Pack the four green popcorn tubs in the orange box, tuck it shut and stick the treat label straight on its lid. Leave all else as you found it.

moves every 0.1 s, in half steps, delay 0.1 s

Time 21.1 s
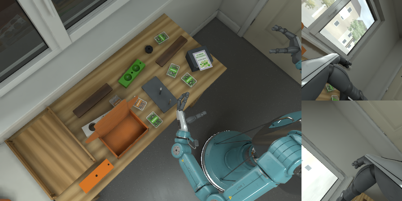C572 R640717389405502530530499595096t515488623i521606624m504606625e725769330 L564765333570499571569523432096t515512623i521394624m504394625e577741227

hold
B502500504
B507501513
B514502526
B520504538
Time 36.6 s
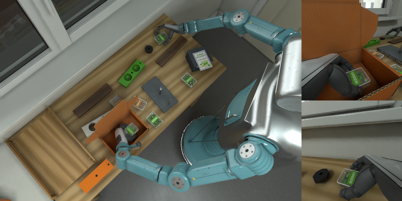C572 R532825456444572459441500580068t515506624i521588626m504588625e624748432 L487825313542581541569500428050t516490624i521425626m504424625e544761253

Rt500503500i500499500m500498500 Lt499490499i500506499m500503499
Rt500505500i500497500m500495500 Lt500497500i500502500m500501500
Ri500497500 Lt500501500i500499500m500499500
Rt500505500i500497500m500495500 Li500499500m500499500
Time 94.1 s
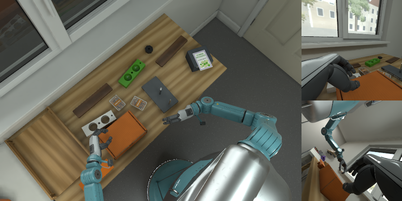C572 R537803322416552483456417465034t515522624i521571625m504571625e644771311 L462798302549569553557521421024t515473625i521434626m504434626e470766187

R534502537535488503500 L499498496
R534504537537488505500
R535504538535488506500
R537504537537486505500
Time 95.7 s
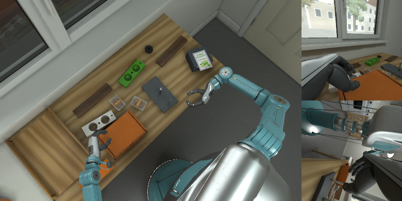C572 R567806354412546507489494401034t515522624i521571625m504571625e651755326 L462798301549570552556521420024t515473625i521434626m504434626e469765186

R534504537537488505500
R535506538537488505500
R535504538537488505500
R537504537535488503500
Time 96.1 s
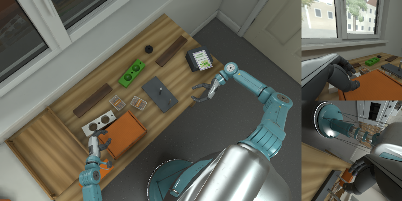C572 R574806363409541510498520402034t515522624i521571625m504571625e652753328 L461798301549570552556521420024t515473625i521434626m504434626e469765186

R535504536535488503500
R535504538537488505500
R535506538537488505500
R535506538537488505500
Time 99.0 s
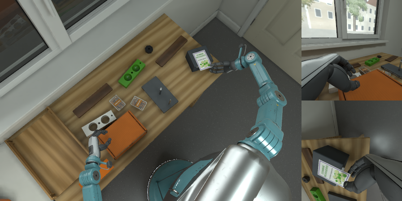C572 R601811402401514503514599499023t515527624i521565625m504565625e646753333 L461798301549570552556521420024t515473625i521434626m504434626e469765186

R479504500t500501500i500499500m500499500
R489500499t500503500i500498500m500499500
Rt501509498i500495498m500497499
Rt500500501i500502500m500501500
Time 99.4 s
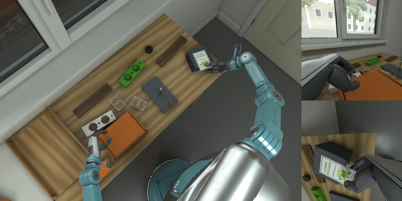C572 R596812403401514503514599499019t515529624i521562625m504563625e645754333 L461798301549570552556521420024t515473625i521434626m504434626e469765186

hold
Rt499498501i500501501m500499501
Rt500504500i500497500m500496500
Rt500505500i500496500m500495500
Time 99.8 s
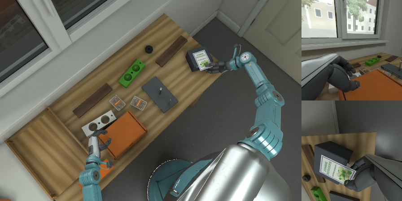C572 R596812403401514503514599499018t515530625i521563625m504563625e645754333 L461798301549570552556521420024t515473625i521434626m504434626e469765186

Rt500505500i500496500m500495500
Rt500504500i500496500m500495500
Rt500505500i500496500m500495500
Rt500504500i500496500m500495500
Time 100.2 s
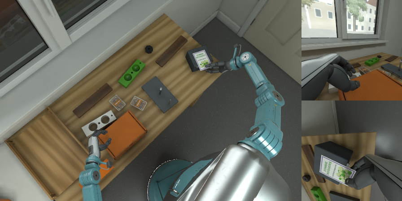C572 R596812403401514503514599499006t515536624i521558625m504557625e645754333 L461798301549570552556521420024t515473625i521434626m504434626e469765186

Rt500505500i500496500m500495500
Ri500496500 L499500501500502500500
R500496500t500504498i500499499m500499499 L497500503500508500500
R500488500t501511496i499495498m500497498 L496500504500510500500e487488509
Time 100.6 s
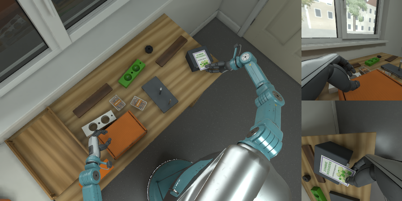C572 R596812403401514503514599499000t516539625i521553625m504552626e645754333 L461798301549570552555521419024t515473625i521434626m504434626e469765187

R500472500t501518493i499491496m500494497 L496500501500508500500
R500454500t501519493i499488495m500494497
R500434497t501518493i499488495e537474490
R496416493m501494497e546466488
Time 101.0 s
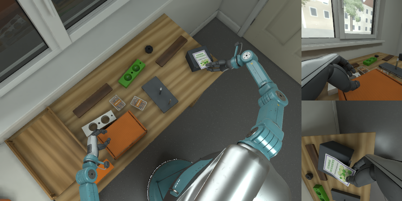C572 R596806403401514503514599499000t516542624i521553625m504552625e649751332 L461798301552570549551521416024t515473625i521434626m504434626e467763188

R478414476i499487495e552460480
R460422456
R444448435499498501500
R433476423
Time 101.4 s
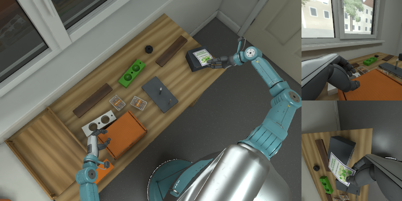C572 R591789398401514503514599499000t516542624i521553625m504552625e659743328 L461798301552570549551521416024t515473625i521434626m504434626e467763188

R429496419497496500500
R427506417497494500500
R427510417497494500500
R429510419497494500500
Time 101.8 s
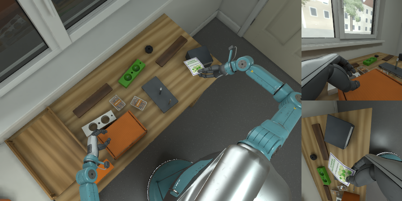C572 R576787381401515501515599498000t516542624i521553625m504552625e664741324 L461798301552570549551521417024t515473625i521434626m504434626e467763188

R429508419497492500500
R429504419497492500500
R429500419497492500500e481514512
R427496420497490500500e474528510
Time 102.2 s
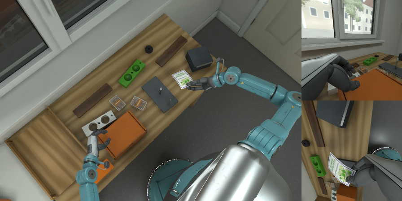C572 R561789364401515496515599497000t516542624i521553625m504552625e663741325 L461798301552570549551521417024t515473625i521434626m504434626e467763188

R426494422497490500500
R426494424497490500500
R423496424497492500500
R421500426497492500500
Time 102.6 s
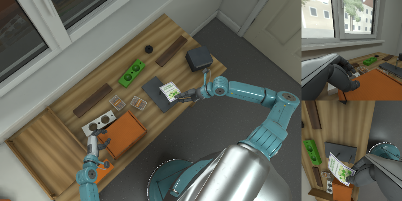C572 R545788347402515489516599496000t516542624i521553625m504552625e656749327 L461798301552570549551521417024t515473625i521434626m504434626e468763188

R418502428497490500500
R417504432496490498500
R415508434496492498500
R414512435496492498500
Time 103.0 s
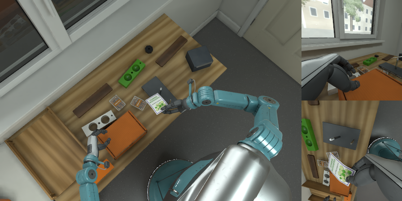C572 R528788331403515482516599495000t516542624i521553625m504552625e640763327 L461798301552570549551521417024t515473625i521434626m504434626e467763188

R414514435496492498500
R414514438497492497500
R414516438497492497500
R412518439497490497500
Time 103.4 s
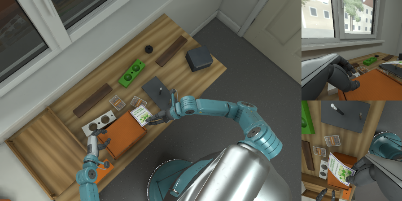C572 R509791318404516476518598493000t516542624i521553625m504552625e620773324 L461798301552570549551521417024t515473625i521434626m504434626e467763188

R414518438499490496500
R421514440499488496500
R441510453499490496500
R462506470500492497500
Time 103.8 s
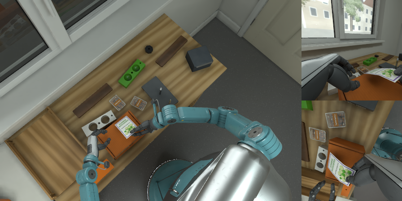C572 R491794304407518469521598493000t516542624i521553625m504552625e600776319 L461798301552570549551521417024t515473625i521434626m504434626e467763188

R481504485
hold
hold
hold
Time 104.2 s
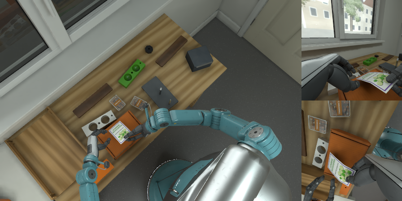C572 R486795300408519465522597494000t516542624i521553625m504552625e594776318 L461798301552570549551521417024t515473625i521434626m504434626e468763188

hold
R503506500500502500500
R504514499e506510489
R504528499496502496500
R501534501489502491500
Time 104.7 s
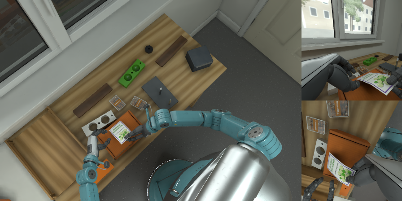C572 R487798300408519466523597494000t516542624i521553625m504552625e595777317 L461798301552570549551521417024t515473625i521434626m504434626e467763188

R500526503484502485500
R499514501477502481500
R497506503474500478500
R497506503473500476500e467480517 L501500501
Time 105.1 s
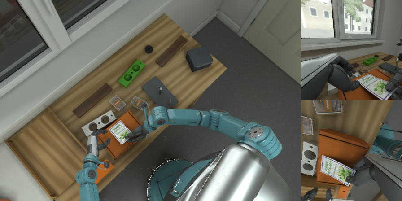C572 R487803300410525464534592480000t516542624i521553625m504552625e593776317 L461798301552570549551521417024t515473625i521434626m504434626e467763188

R497508503473500476500e469476523 L511502509
R499508501476500476500t501517493i499487494e469478517 L525506518
R499506501481500482500 L544512530
R499502501488498490500 L556518538
